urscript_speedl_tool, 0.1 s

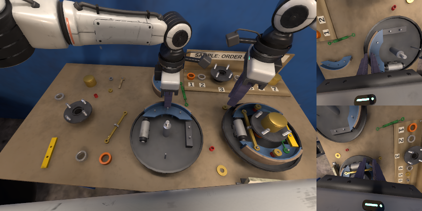R 250 361 287, 0 100 0, 38 0 92, 25. L 35 407 306, 0 100 0, -7 0 -100, 10. Base. Head -4 54. Camera 506, 0 81 58, 100 0 0

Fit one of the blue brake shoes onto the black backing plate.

speedl(in_tool([0.000, 0.000, 0.000, 0.00, 0.00, 0.00]), a=5) # right
rq_move(206) # right
speedl(in_tool([0.001, 0.000, 0.034, 0.01, 0.00, -0.05]), a=5) # left
rq_move(254) # left
set_base([0.000, 0.000, 0.00])
set_head([0.00, 0.00])
